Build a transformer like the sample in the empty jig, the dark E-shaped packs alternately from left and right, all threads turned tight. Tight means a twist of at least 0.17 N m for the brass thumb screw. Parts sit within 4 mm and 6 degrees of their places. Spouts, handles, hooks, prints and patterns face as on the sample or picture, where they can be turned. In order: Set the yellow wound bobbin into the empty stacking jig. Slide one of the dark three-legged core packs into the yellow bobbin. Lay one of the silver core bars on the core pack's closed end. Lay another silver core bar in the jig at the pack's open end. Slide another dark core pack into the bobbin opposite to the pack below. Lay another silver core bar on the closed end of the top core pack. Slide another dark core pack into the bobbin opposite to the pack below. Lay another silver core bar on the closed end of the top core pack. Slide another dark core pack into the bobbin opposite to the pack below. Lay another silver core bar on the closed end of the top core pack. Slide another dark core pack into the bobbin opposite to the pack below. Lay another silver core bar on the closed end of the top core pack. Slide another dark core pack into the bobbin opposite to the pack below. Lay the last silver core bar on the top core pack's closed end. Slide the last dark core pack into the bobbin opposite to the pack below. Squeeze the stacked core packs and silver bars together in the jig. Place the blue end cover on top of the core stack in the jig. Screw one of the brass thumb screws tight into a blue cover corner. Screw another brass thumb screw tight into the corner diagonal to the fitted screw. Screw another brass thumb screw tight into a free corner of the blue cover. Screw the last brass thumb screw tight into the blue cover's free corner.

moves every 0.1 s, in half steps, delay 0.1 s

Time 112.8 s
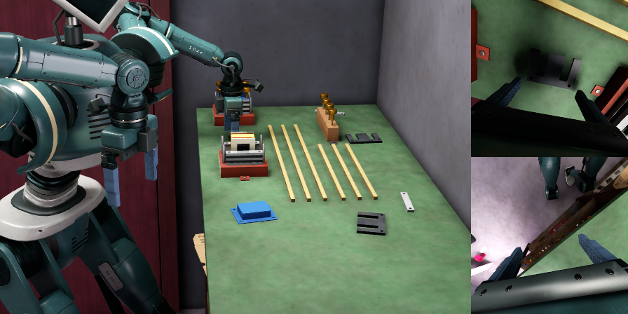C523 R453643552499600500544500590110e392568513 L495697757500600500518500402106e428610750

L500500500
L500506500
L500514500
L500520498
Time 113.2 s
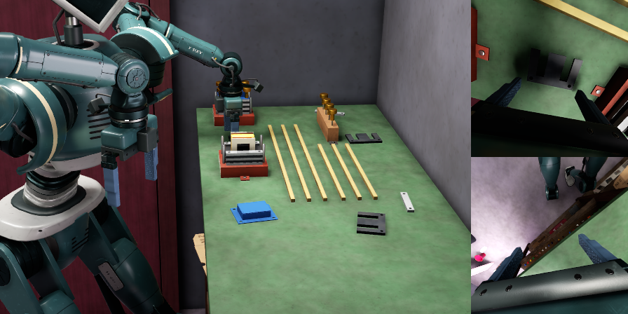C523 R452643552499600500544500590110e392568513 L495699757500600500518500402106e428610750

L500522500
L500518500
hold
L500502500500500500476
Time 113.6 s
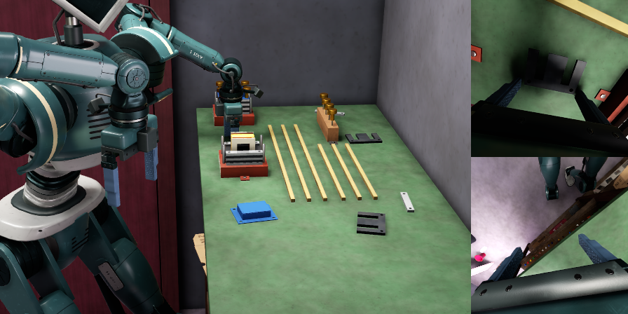C523 R453643552499600500544500590110e392568513 L495702757500600500518500402106e430611750

hold
hold
hold
hold
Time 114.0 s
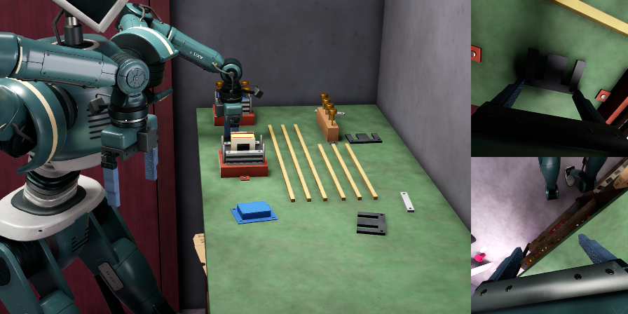C523 R453643552499600500544500590110e392568513 L495702757500600500518500402096e430611750

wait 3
L500490500
L500472500e486498497
L501448496500510500500
L502426490500526500500
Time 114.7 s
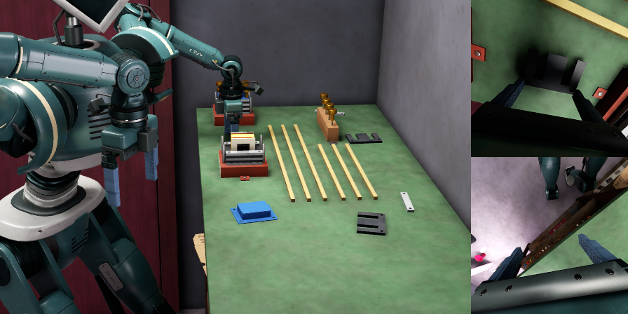C523 R453643552499600500544501590110e392568513 L495698757500600500518500402096e429611750

L506422483500548500500
L510436478500568500500e489488495
L511462472500584500500e496500499
L514484468500594500500e508502502
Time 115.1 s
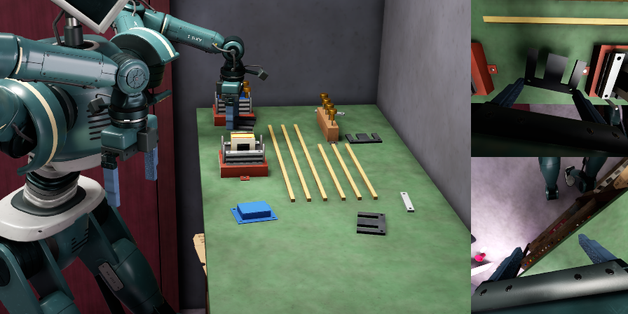C523 R453643552499600500544501590110e391568513 L497684753500600500478500402096e426607749

L515496467500600500500e514500503
L513500464500602500500e514504503
L513498466500598498500e512506503
L512498470500592498500e510506502
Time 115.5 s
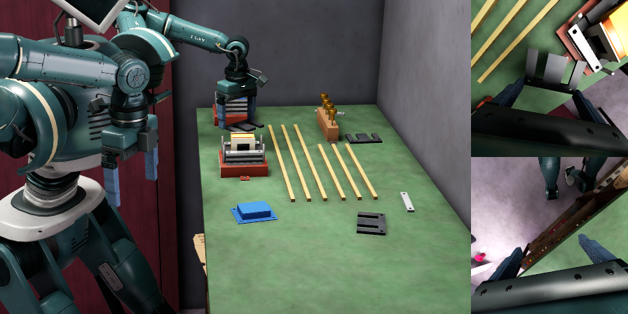C523 R453643552499600500544501590110e391568513 L499683746499600501419500441096e428607749

L510506469498576500500e514506503
L508518467498558500500e516506504
L506518467498538500500e514502503
L503510472500518500500e510500502
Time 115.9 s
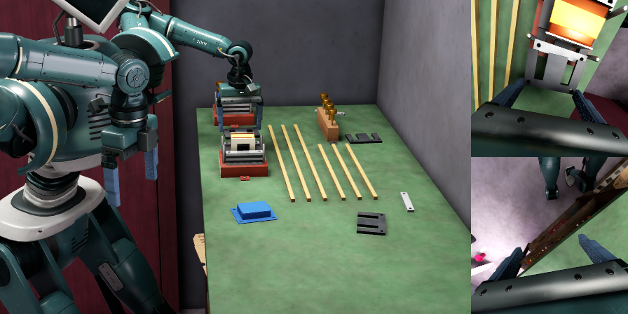C523 R453643552499600500544500590110e391568513 L502686740500600500401500489096e430608750

L502500482e506502501
hold
L500498498
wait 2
L498500500
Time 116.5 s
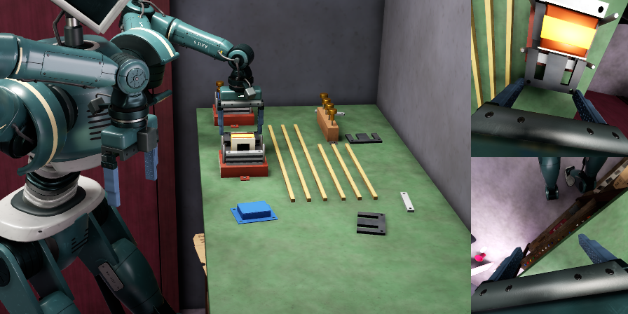C523 R453643552499600500544500590110e391568513 L502686736500600501400500493096e432609750

L499504496
L500504494500498500500
L500502490
L501500488
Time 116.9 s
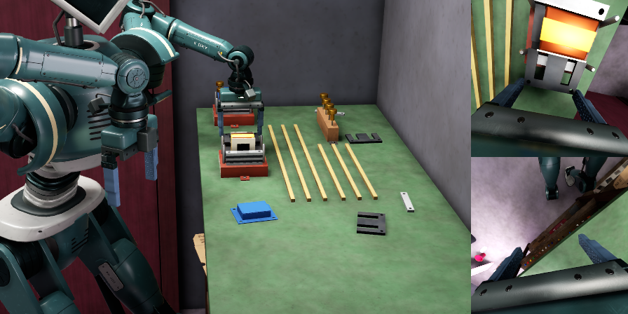C523 R453643552499600500544500590110e391568513 L502687735500600501400500492096e432609750

L501498488
L500498490
L501498488
L501500488
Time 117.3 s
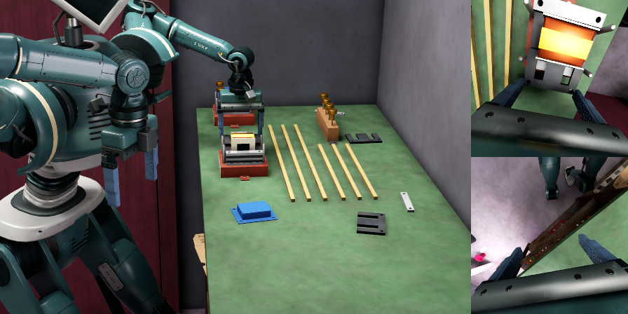C523 R453643552499600500544500590110e391568513 L502687733500600501400500492096e433609750

L501500488
L499498487
L501498488
L501498488
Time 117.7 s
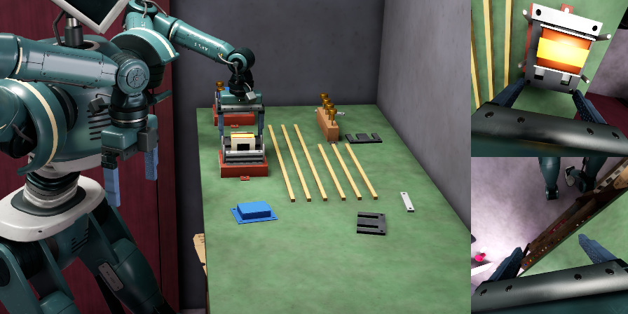C523 R453643552499600500544500590110e391568513 L502687731500600501400500492096e434609751

L501498488
L501498488
L500500490
L500500490
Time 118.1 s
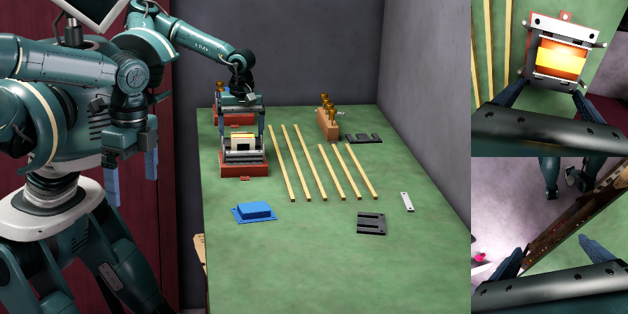C523 R453643552499600500544500590110e391568513 L502687728500600501400500492096e435609751

L501498488
L501498488
L500502492
hold
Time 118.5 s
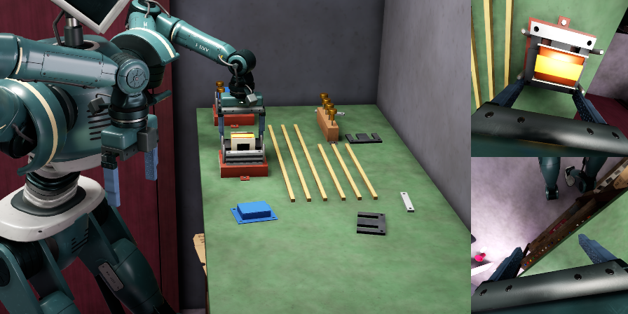C523 R453643552499600500544500590110e391568513 L503687726500600501400500492096e436609751

hold
hold
L500500500500500500511
hold
hold
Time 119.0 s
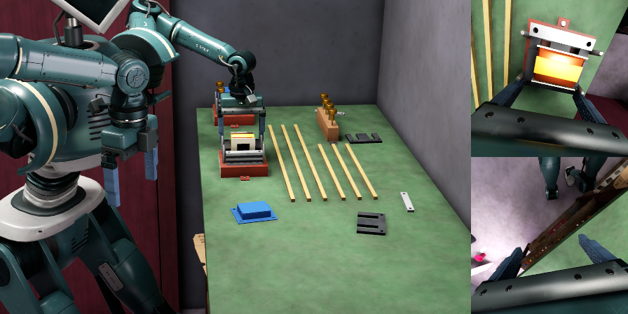C523 R453643552499600500544500590110e391568513 L503687726500600500400500492102e436609751

hold
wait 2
L500492502
L500476506e488502499
L507454506502504500500e492504500
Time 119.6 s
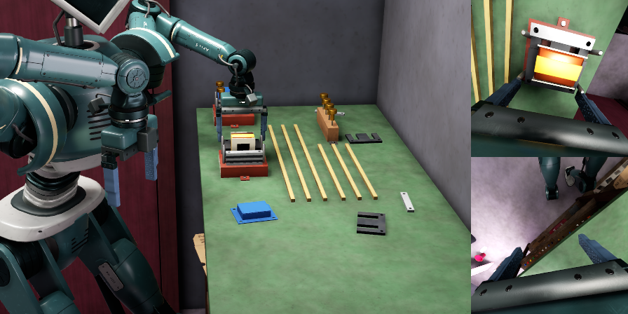C523 R453643552499600500544500590110e391568513 L503686726500600501400500492107e436608751

L522432501502512500500e506500501
L542430490504520501500e536502505
L563444472506528500500e571508505
L579464458506536500500e596512503
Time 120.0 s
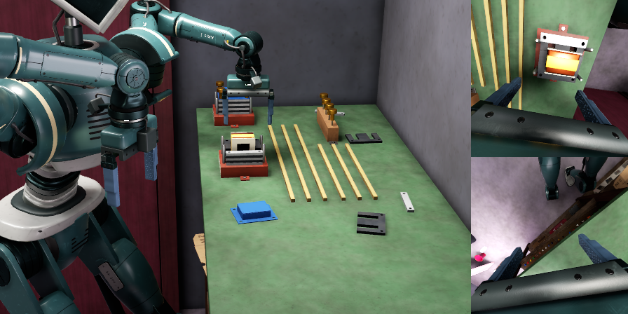C523 R452643552499600500544500590110e391568513 L509673725500600503400500502107e438609751

L587486448506542500500e608518498
L591498442509544498500
L594502439509542496500
L594500439507542496500
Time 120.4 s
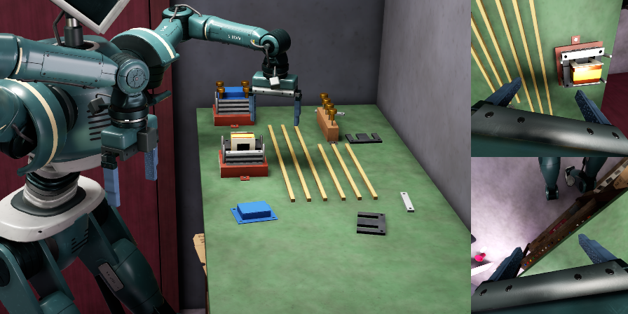C523 R453643552499600500544500590110e391569513 L530670712503600509407500536107e466614749

L594500439507542496500
L594500439507544496500
L594500439505544495500
L594500439506542493500
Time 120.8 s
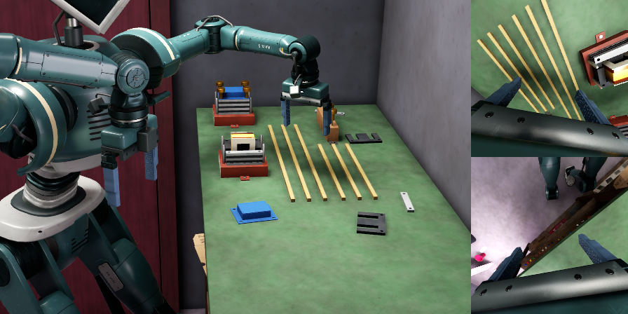C523 R453643552499600500544500590110e391569513 L547670701508599511420499560107e482619743

L594500439506542493500e576518445
L594500439506544493500
L596498439504544491500
L594500439504542491500
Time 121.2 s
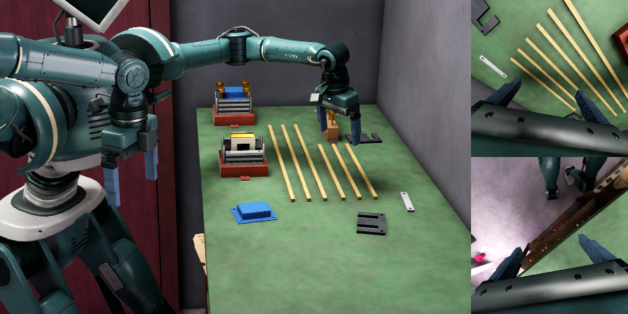C523 R453643552499600500544500590110e391568513 L567670688515598512443499582107e499623731

L596498437504542491500
L596508437502542490500
L596524437502544490500
L591546440500542490500
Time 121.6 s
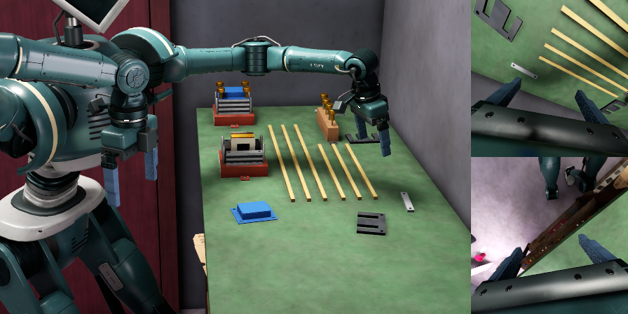C523 R452643552499600500544500590110e391568513 L587671675523597508471499596107e512626715

L586566443500538490500
L574580452500532492500
L556584465500526492500
L534574480500516494500
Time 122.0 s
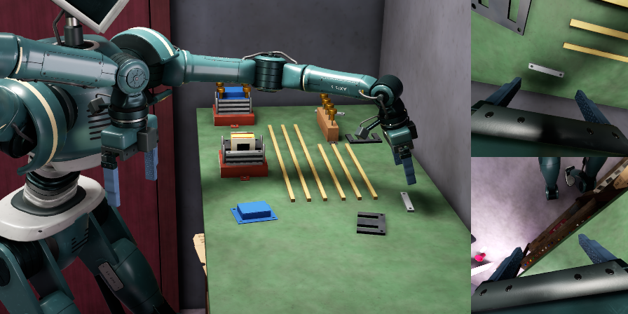C523 R453643552499600500544501590110e391568513 L603685663529596501497500600107e519631697

L516558494
L506536501
L501516502
hold
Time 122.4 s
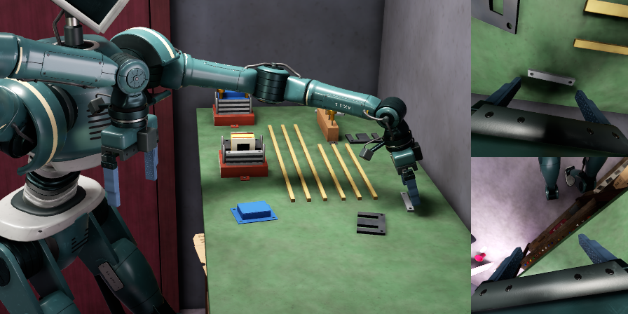C523 R453643552499600500544501590110e391568513 L607696661531595500502500600107e520635689

hold
L500510502
L500520502
L500524500
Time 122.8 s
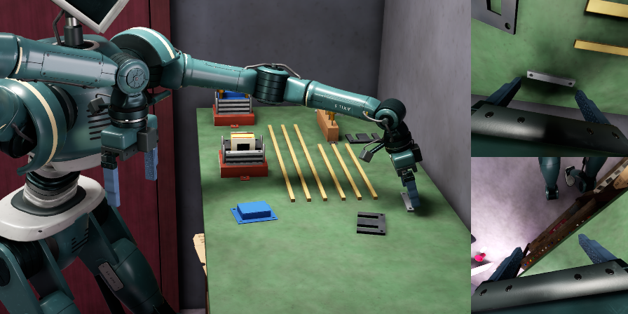C523 R452643552499600500544500590110e391568513 L606697661532595500502500600107e520636689

L500520500
L500514500
L500506502500500500476
L500500500
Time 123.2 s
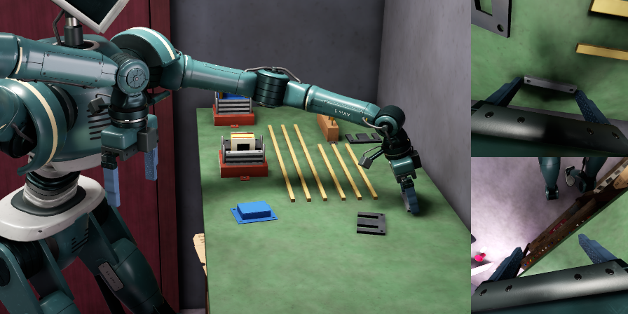C523 R453643552499600500544500590110e391568513 L607701661531595500502500600107e520638688

hold
hold
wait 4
L500496500
L500482500
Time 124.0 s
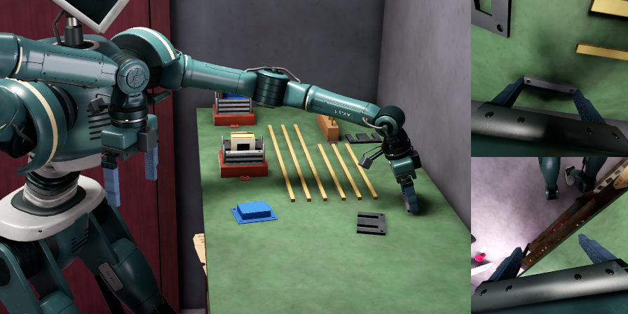C523 R453643552499600500544500590110e391568513 L606701661531595500502500600095e520638688

L497462503
L484438513500492500500
L468422523500484500500
L447414538500476500500
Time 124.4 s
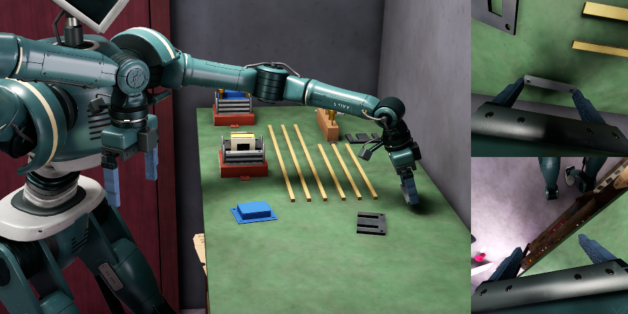C523 R453643552499600500544500590110e391568513 L605694662532595500500500600095e520635693

L430418550500468500500
L415430559500462502500
L408450562500458502500
L408474564500456502500
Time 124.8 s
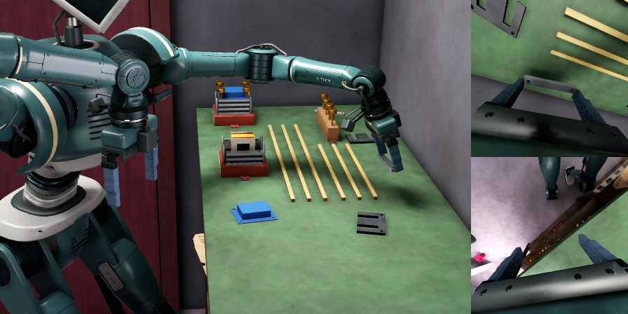C523 R453643552499600500544500590110e391568513 L592677672532595507478500598095e513628712

L405492565500456502500
L405500567500456502500
L405502567500456502500
L405502565500456502500
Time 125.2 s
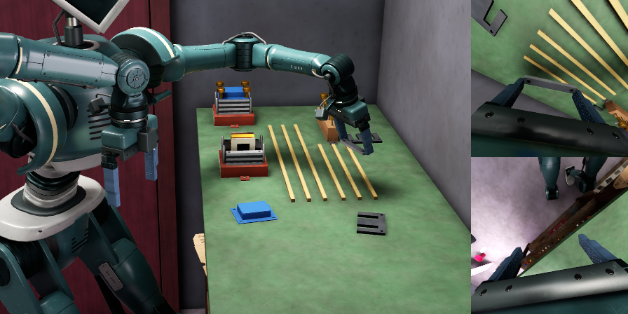C523 R453643552499600500544500590110e391568513 L572673686528595516449500586095e502625728

L404500565500456502500
L404500565500456502500
L406500563500456502500
L404502565500456502500
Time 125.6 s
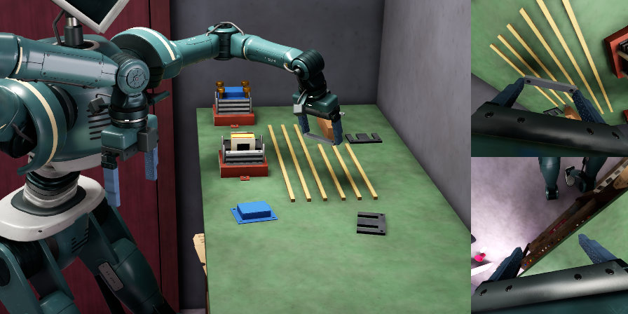C523 R453643552499600500544500590110e391568513 L552673699522595524425501566095e488621740

L406502563500456502500
L404500563500456502500e415474535
L406500563500456502500
L404500563500456502500
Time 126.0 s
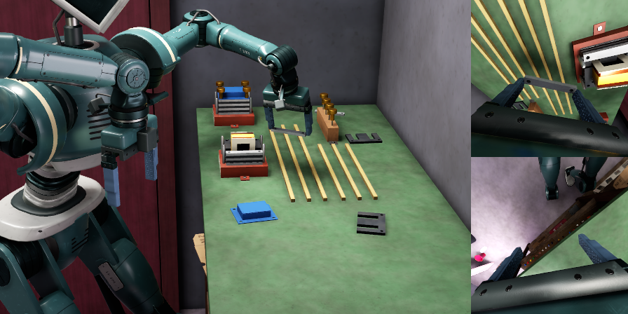C523 R453643552499600500544500590110e391568513 L530674714512595529406501535095e466613749

L406500563500458500500
L411500558500460500500e405478509
L421502552500464502500
L438508540500470502500
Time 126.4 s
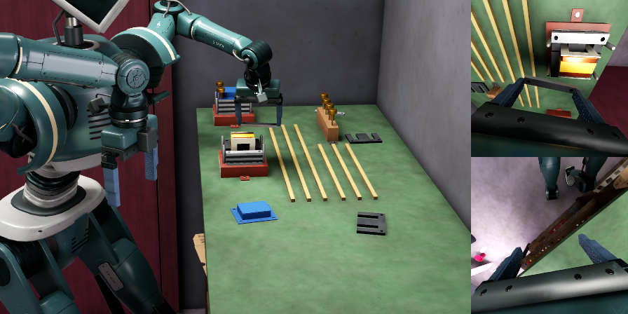C523 R452643552499600500544500590110e391568513 L512674725504595531400501509095e451609751

L453518530502478500500
L476532515
L493540504
L501538496
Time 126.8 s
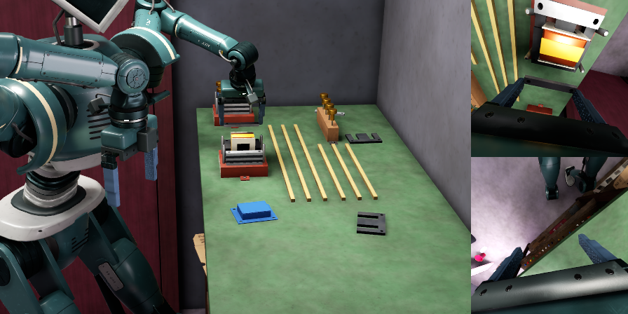C523 R452643552499600500544500590110e392568513 L502678732498595532400501493095e441606751

L501526494
L500514494
L501504494
L501500494
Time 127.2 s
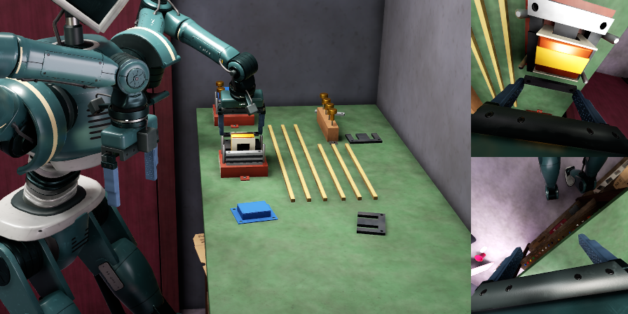C523 R453643552499600500544500590110e391568513 L502684731498595532400501493095e444606751

hold
hold
hold
L501502494
L501504488
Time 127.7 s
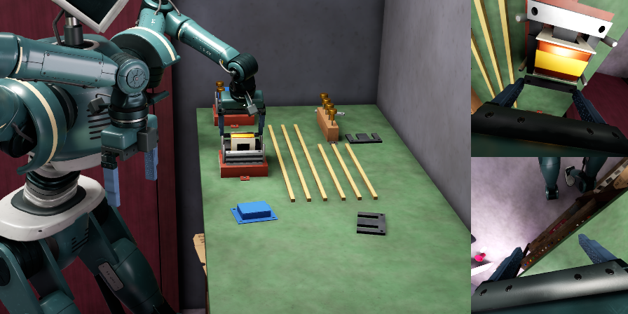C523 R453643552499600500544500590110e391568513 L502684730498595532400501493095e445606751

L501504486
L501502488
L500502490
L500502492
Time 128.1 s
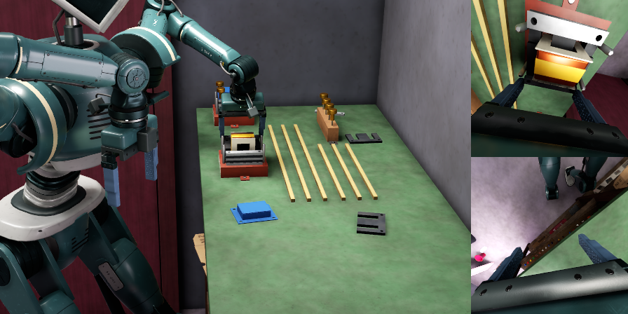C523 R453643552499600500544500590110e391568513 L503685728498595532400501493095e446607751

hold
hold
hold
L500500500500498500511
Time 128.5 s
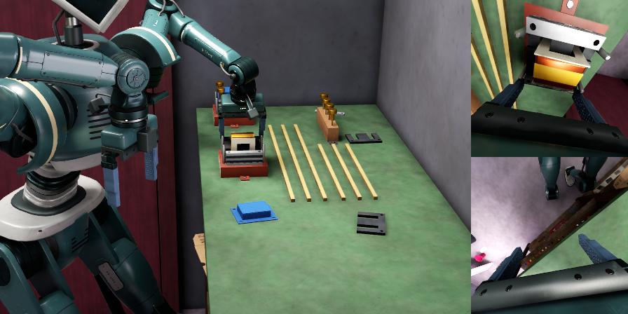C523 R453643552499600500544500590110e391568513 L503685727498595532400501493095e447607751

hold
hold
hold
L500494502e494506500
L499480506
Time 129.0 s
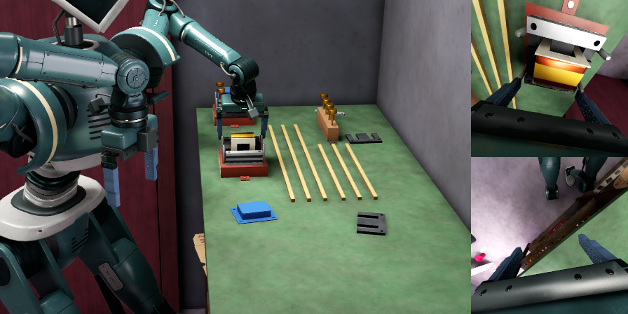C523 R453643552499600500544500590110e391568513 L503685727498595532400501492106e447607751

L506464501498498500500
L516448494498492500500
L531446477496486501500
L544456455496480501500
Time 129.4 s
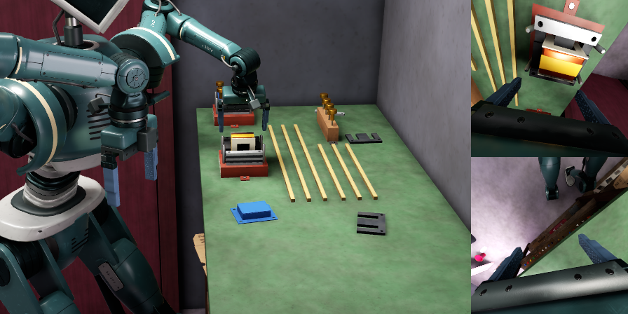C523 R452643552499600500544500590110e391568513 L504678727498595531401501490106e446607751

L556472440494474499500
L563488427494470499500
L565498421492468498500
L565502419492468498500
